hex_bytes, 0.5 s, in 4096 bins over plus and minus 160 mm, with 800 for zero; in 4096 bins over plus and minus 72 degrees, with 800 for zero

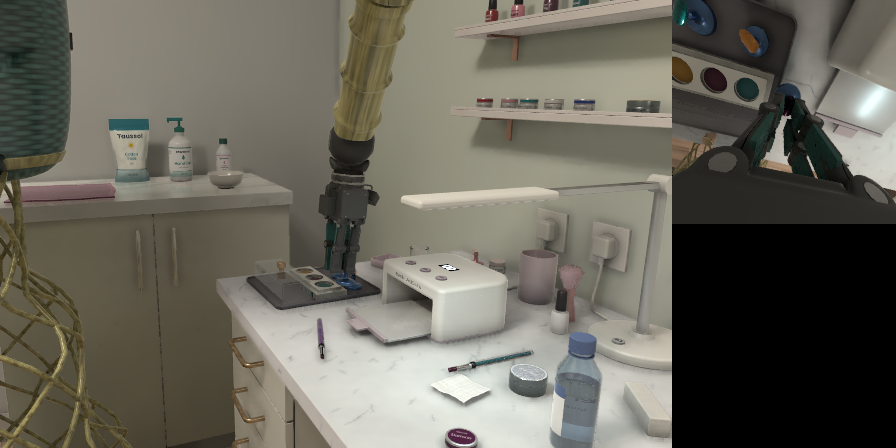R 12 310 1059, -8 100 -4, 45 0 -89, 12. Camera 394, 0 22 98, 100 -1 0

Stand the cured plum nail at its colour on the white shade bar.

77038E8148007A8800EFE
